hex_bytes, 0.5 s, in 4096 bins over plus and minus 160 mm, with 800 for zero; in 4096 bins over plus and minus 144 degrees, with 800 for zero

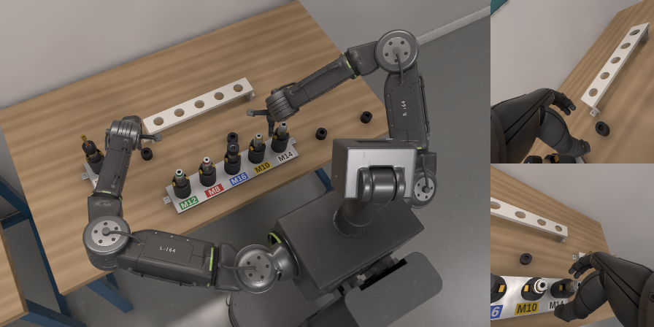R 130 1083 682, -2 98 -20, 9 20 97, 55, tips 12 5 104, 20 72 105, 5 73 105, -8 34 55, -18 33 48. L -262 1105 642, 0 100 0, 20 0 -98, 54, tips 12 -6 105, 20 -72 105, 5 -72 105, -8 -34 56, -18 -33 50. Base. Camera 1284, 4 89 45, 100 -5 0

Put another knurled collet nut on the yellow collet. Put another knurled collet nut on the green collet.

4139C48857CE7B46105507FF80E8008008008008008008008008008007FB80080C8147099A97FE7FE767532800800800800800800800800800800800800800800800800800800
